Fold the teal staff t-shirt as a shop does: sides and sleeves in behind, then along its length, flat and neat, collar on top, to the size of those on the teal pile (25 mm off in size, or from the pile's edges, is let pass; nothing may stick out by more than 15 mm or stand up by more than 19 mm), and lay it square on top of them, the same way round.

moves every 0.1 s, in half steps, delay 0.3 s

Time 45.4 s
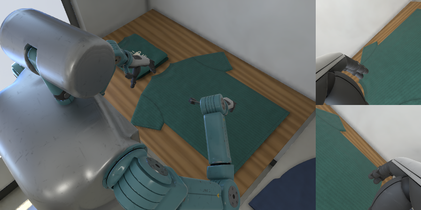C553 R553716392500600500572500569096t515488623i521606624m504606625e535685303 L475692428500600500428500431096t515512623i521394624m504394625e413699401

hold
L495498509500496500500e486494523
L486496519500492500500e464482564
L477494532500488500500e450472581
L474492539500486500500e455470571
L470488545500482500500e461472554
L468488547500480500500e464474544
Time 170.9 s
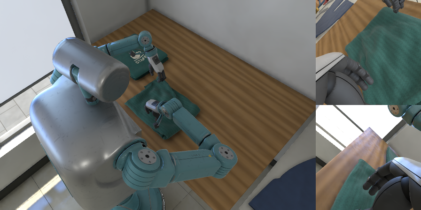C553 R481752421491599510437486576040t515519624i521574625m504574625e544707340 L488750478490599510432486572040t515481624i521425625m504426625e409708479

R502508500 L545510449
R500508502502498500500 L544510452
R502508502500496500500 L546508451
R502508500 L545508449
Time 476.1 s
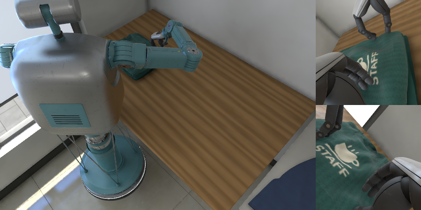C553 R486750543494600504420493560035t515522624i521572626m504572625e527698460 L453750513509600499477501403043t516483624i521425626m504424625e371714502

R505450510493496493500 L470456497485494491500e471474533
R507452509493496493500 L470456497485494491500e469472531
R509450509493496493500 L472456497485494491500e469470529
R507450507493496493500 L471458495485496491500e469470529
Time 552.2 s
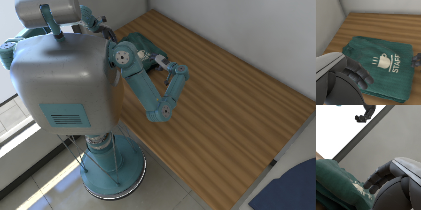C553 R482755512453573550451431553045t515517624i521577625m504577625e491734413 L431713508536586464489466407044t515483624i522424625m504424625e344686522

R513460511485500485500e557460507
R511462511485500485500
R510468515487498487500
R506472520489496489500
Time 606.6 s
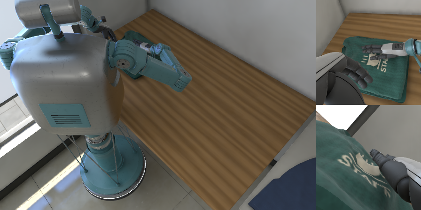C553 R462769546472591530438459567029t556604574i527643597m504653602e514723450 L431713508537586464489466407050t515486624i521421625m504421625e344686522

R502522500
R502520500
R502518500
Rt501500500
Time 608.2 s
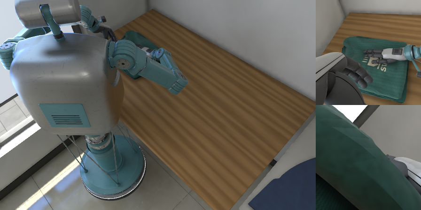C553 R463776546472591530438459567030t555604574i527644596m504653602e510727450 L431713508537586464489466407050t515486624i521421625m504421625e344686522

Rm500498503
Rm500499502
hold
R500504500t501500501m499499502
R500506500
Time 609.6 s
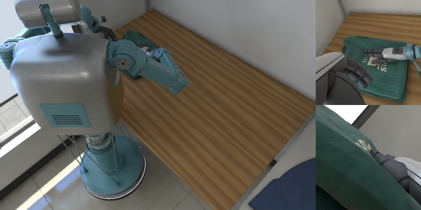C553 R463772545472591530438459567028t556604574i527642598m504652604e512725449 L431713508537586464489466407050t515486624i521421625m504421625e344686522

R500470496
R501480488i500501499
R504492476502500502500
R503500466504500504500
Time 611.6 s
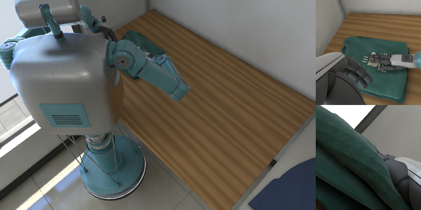C553 R464777535469589533440454566030t555604574i527644596m504653602e512726439 L431713508537586464489466407050t515486624i521421625m504421625e344686522

hold
Ri500499501
R500500500
R502492500m501499500
R502480500500498498500
R502470500498498498500
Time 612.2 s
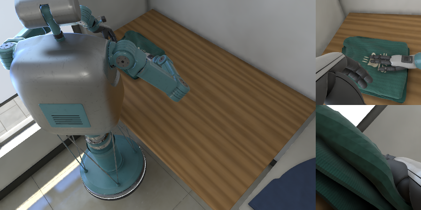C553 R464777535469589533440454566030t555604574i527644596m504654602e511726439 L431713507537586464489466407050t515486624i521421625m504421625e344686522

R502462500498500498500
R504458500498500498500
R502458498498500498500m499501500e531460507
R502462498498500498500e527464507
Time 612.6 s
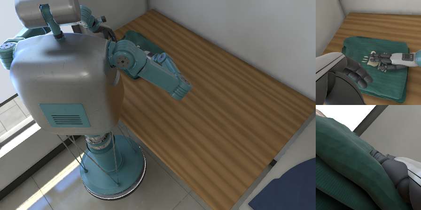C553 R465772535470590532439456566029t555604574i527643597m505653602e515722439 L431713508537586464489466407050t515486624i521421625m504421625e344686522

R502468500
R506472503498498496500
R511470507495496494500
R515466509491494493500
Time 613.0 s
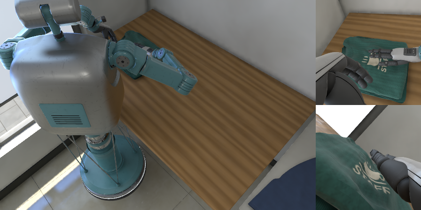C553 R465763535471591531438458566030t555604574i527643597m504654602e520715441 L431713508537586464489466407050t515486624i521421625m504421625e344686522

R517460512491494491500
R519456514491494489500
R521452514491492487500
R526448516489492487500
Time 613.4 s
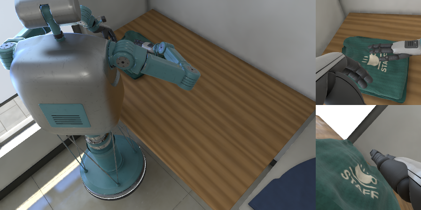C553 R468757536475593525434464566030t555604574i527643597m504654602e524709445 L431713508537586464489466407050t515486624i521421625m504421625e344686522

R526444518487492487500
R526442518487492485500
R528440517487490485500
R528438517487490485500
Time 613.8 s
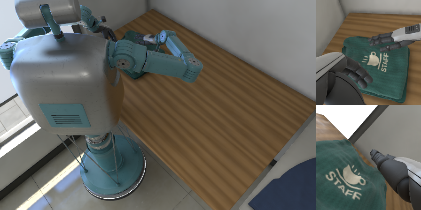C553 R473746539483597517428476565030t555604574i527643597m504654602e526703451 L431713508537586464489466407050t515486624i521421625m504421625e344686522

R528438517487490485500
R528438519486490483500
R528438519486490483500
R526440518487490485500
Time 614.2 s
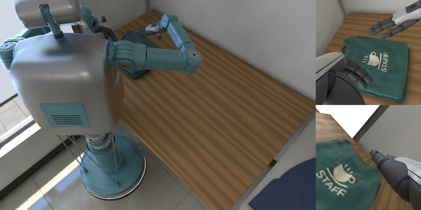C553 R479734543493600507421490561030t555604574i527643597m504654602e526700460 L431713508537586464489466407050t515486624i521421625m504421625e344686522

R526444516487492485500
R524448516487492487500
R522450516489492487500
R519454514491492487500
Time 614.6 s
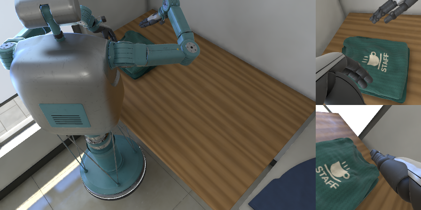C553 R486721546503600497417505555030t555604574i527643597m504654602e523697472 L431713508537586464489466407050t515486624i521421625m504421625e344686522

R519458512491494489500
R517464510491494491500
R513470509493496491500
R509480505
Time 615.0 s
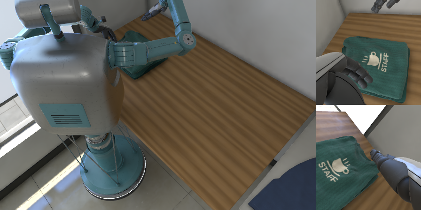C553 R490712548512599490415516550030t555604574i527643597m504654602e519692482 L431713508537586464489466407050t515486624i521421625m504421625e344686522

hold
R500500500500498500500
hold
hold
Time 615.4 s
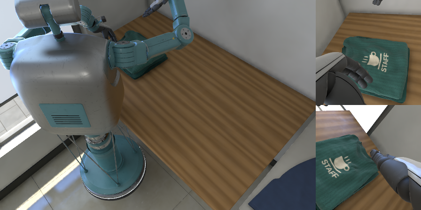C553 R492707549516598487415521548030t555604574i527643597m504654602e517689486 L431713507537586464489466407050t515486624i521421625m504421625e344686522

Rt502499500i500499501
Rt517484510i498492509m500494506
Rt522456528i496482517m500480515
Rt504426544i495473522m500466520
Rt463409542i496474518m500465516
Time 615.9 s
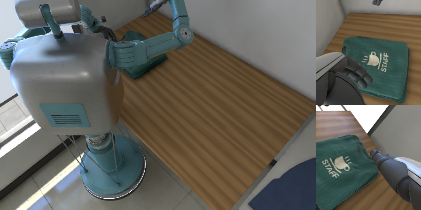C553 R492707550516598487414521547031t559601576i527641599m504653603e517689487 L431713508537586464489466407050t515486624i521421625m504421625e344686522

Rt441421525m500474509
Rt454452508i499488506m500484504
Rt474477497
Rt489491497
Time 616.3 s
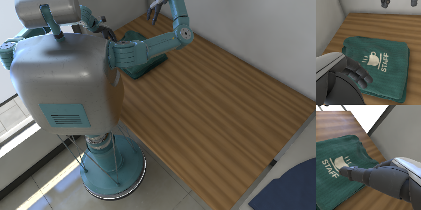C553 R492707550516598487414521547078t556523623i522615620m504618623e517689487 L431713508537586464489466407050t515486624i521421625m504421625e344686522

R498502502500504500500t494505500i500494502m500494500
R493508509500510500500t497513501i500491501m500489500
R487514513500516500500t499514501i500489500m500489499
R481518516498520498500i500491500m500488500
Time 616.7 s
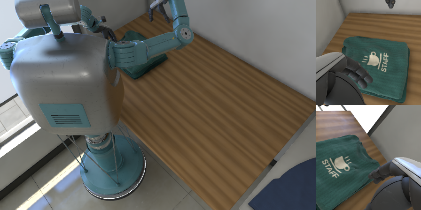C553 R492707550516598487414521547096t517488623i521604625m504607626e517689486 L431713508537586464489466407050t515486624i521421625m504421625e344686522

R480520518498522498500i500491499m500488500
R478522520500524500500i500489500m500488501
R478524522500528500500t500501498i500489500m500488500
R476524524500530500500t500507499i500488500m500488500
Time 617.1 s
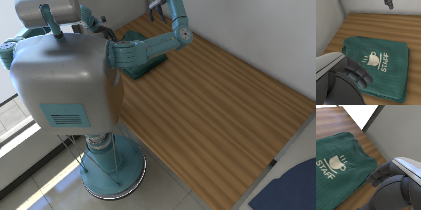C553 R489710552515598484421522557074t515504627i521592626m504593625e516691488 L431713508537586464489466407050t515486624i521421625m504421625e344686522

R474526525500530498500t500511500i500490500m500493500
R470528527500532498500t500511500i500495500m500495500
R470528527500534498500t500506500i500499500m500499500
R471530529500534500500t500506499i500495499m500495499
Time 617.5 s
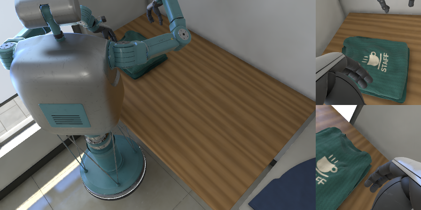C553 R484715557512597481434522572056t515508624i521578626m504578626e514693489 L431713508537586464489466407050t515486624i521421625m504421625e344686522

R471530529500536500500t499500500i500498500m500498500
R469532529500538498500t500504500i500499500
R469532531500538498500t500511499i500494499m500497499
R467534531500538498500t500501500i500501500m499500500
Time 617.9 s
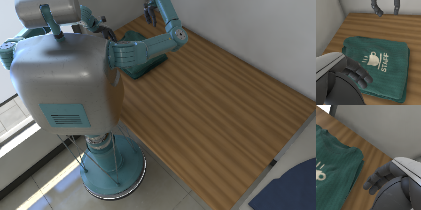C553 R477722563507597477456523587040t515517624i521572625m504573625e510696492 L431713508537586464489466407050t515486624i521421625m504421625e344686522

R467534529500538500500t500501500m500501500
R469532529500538500500t500497501
R469532529500536498500m500501500
R469530529500536498500
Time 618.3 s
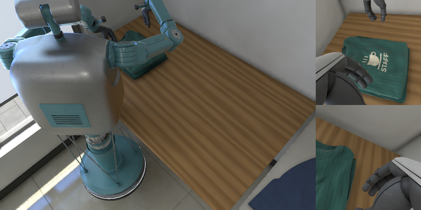C553 R471728569503597476479524595034t515522624i521570625m504572625e504700497 L431713508537586464489466407050t515486624i521421625m504421625e344686522

R469530529500536498500
R471530529500536498500
R472530527500534498500
R474528525500532500500
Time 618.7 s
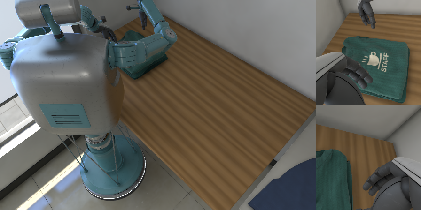C553 R464735576496597475508525596038t515520625i521573625m504574625e496702502 L431713508537586464489466407050t515486624i521421625m504421625e344686522

R476524522500530500500
R476522520500528498500e464496518
R478522520500526498500e466494517
R480520520500524500500
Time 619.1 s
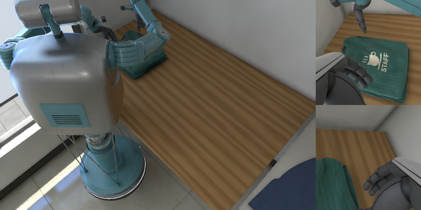C553 R459741580491597476528526593038t515520625i521573625m504574625e487704506 L431713508537586464489466407050t515486624i521421625m504421625e344686522

R482520518500520500500
R483516516500518498500
R487512509500514498500
R492506505
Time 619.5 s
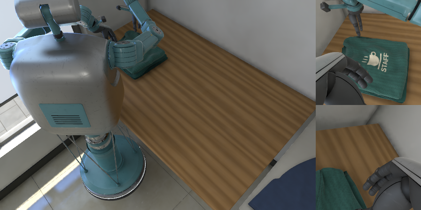C553 R454746585487597477546526585038t515520625i521573625m504574625e480703509 L431713508537586464489466407050t515486624i521421625m504421625e344686522

hold
hold
hold
R500506500
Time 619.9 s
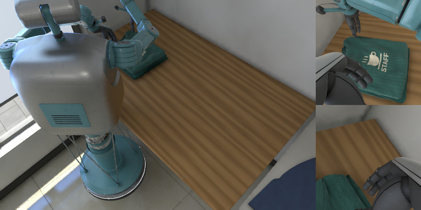C553 R452747586487597478551526582038t515520625i521573625m504574625e476702510 L431713508537586464489466407050t515486624i521421625m504421625e344686522

R500512500
R498520500
R498522502
R498524502
R498524502
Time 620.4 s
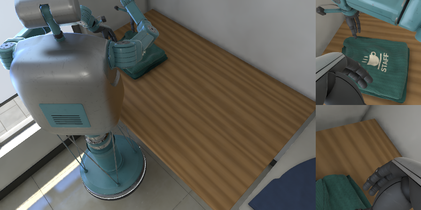C553 R452749586487597478551526582038t515520625i521573625m504574625e476703510 L431713508537586464489466407050t515486624i521421625m504421625e344686522

R498524502
R498522502
R500518500500502500500
R500514500
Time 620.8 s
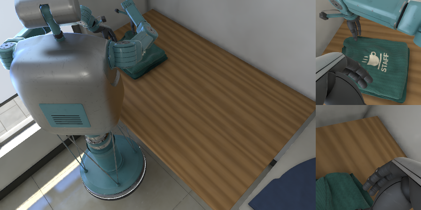C553 R451754587487597478551526582038t515520625i521573625m504574625e474705510 L431713508537586464489466407050t515486624i521421625m504421625e343686522

R500508502
hold
R498500500
hold
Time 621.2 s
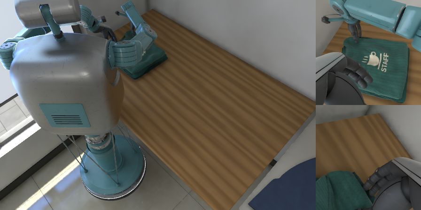C553 R451757587486597478552526582038t515520625i521573625m504574625e474705510 L431713508537586464489466407050t515486624i521421625m504421625e344686522

hold
Rt500502500i500499500m500499500
Rt500506500i500495500m500495500
R500502500t500506500
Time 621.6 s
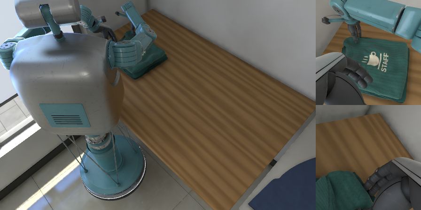C553 R451757587486597478552526582037t515521625i521573625m504573625e473705510 L431713508537586464489466407050t515486624i521421625m504421625e344686522

Rt500506500i500495500m500495500
Rt500505500i500495500m500495500
Rt500505500i500495500m500495500
Rt500505500i500495500m500495500
Rt500505500i500495500m500495500
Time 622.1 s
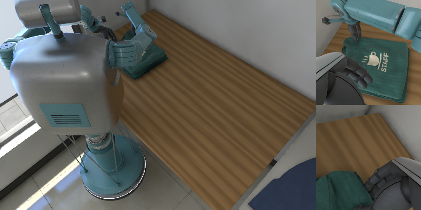C553 R451758587486597478552526582025t515528625i521567625m504567625e473706509 L431713508537586464489466407050t515486624i521421625m504421625e343686522

Rt500505500i500495500m500495500
Rt500506500i500495500m500495500
Rt500506500i500495500m500495500
Rt500506500i500494500m500495500
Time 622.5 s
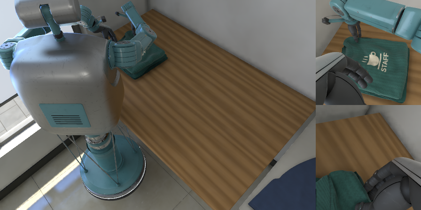C553 R451758587486597478552526582013t515533625i521561626m504561625e473706509 L431713508537586464489466407050t515486624i521421625m504421625e343686522

Rt500506500i500494500m500495500
Rt500507500i500494500m500495500
Rt500508499i500493499m500495500
Rt500507499i500492498m500494500
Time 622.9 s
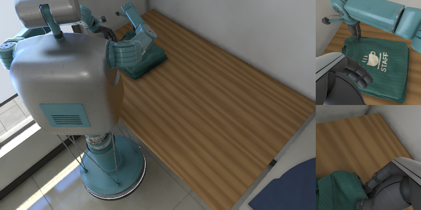C553 R451758587486597478552526582002t515538626i521556626m504555626e473706509 L431713508537586464489466407050t515486624i521421625m504421625e343686522

Rt500504498i500494498m500493499
Rt500509497i500494498m501497498
Rt502524492i498485494m501491495
Rt503537485i497478490m501489493
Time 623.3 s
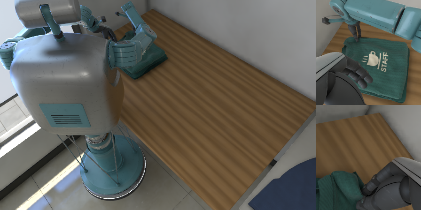C553 R451758587486597478552526582001t515537627i522553626m503552627e473706509 L431713508537586464489466407050t515486624i521421625m504421625e343686522

Rt504542481i497474487m501486492
Ri497473487m502486493
R500500498
R498502498
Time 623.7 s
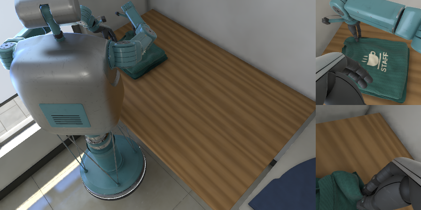C553 R451758587486597478552526582000t515539626i522553626m503551626e473706509 L431713508537586464489466407050t515486624i521421625m504421625e343686522

hold
hold
R500502498
hold
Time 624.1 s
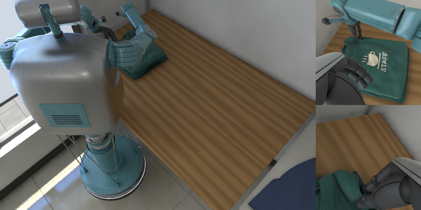C553 R451758587486597478552526582000t516540626i522553626m502548625e473706509 L431713508537586464489466407050t515486624i521421625m504421625e344686522

R500502498
hold
R498502498
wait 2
R498502500
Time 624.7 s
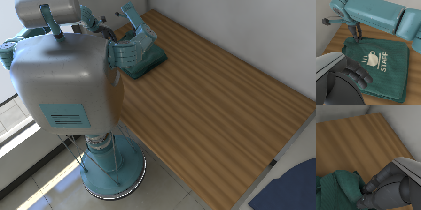C553 R451758586486597478552526582000t516540626i522553626m502548625e474706509 L431713508537586464489466407050t515486624i521421625m504421625e343686522

hold
R498502498
R500502498
R500502498
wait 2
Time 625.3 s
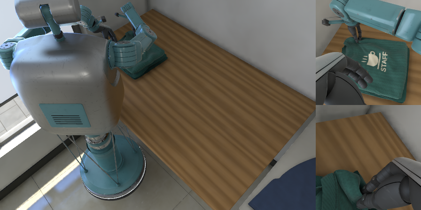C553 R450759586486597478552526582000t516540626i522553626m502548625e474707509 L431713508537586464489466407050t515486624i521421625m504421625e343686522

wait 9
R500498504
R503494506502500500500
R503490508
R505490506
